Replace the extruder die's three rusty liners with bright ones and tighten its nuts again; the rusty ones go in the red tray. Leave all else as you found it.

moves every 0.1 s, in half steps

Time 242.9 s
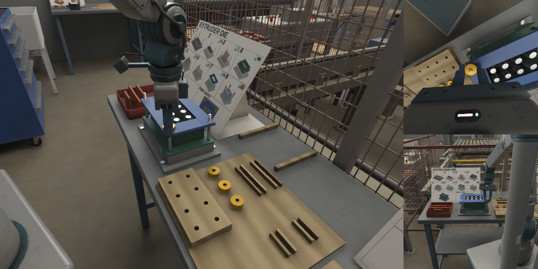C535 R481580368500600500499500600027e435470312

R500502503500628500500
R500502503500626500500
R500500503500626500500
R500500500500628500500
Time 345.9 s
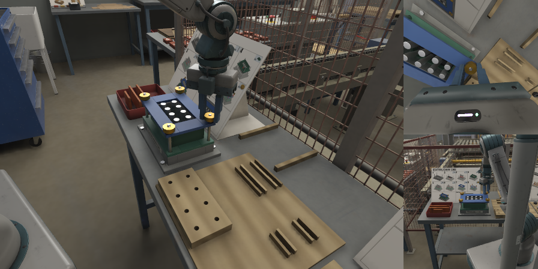C535 R505580381501600500591499459027e434483346

hold
hold
R497500503501452501514
R497500503501402501512
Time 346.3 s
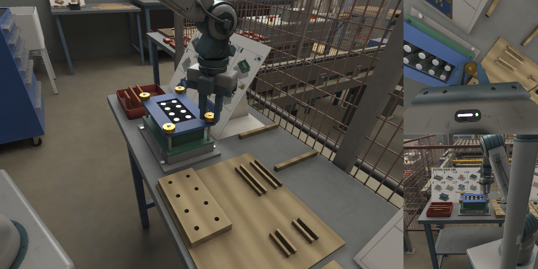C535 R505580381501600500594499466032e435482345

R499500501501372501500
R501500499500372500500
R501500499500372500500
R500500500500372500500
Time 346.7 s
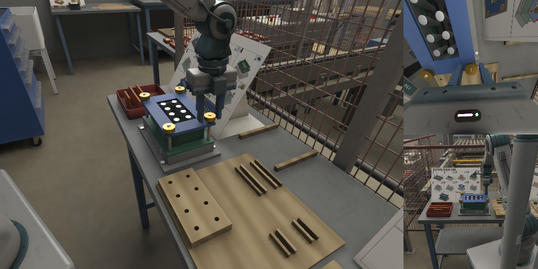C535 R505580382501600500586500550039e438481340

R500500500501372501500
R500500500501374501500
R500498500500374500500
R500498500501374499500
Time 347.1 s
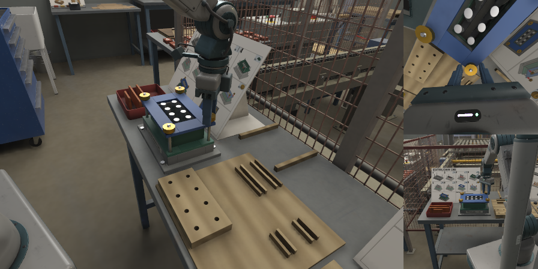C535 R505580382500600500517500599039e442480336

R500500500501372499500
R500500500501372501500
R500500500500372500500
R500500500500374500500
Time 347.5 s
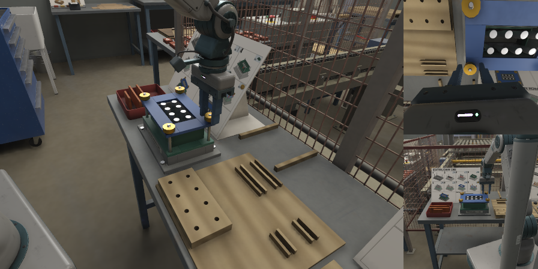C535 R505580382500600500435500576039e446480331

R499500499500374500500
R500500500500372500500
R500500500500372500500
R500500500500372500500
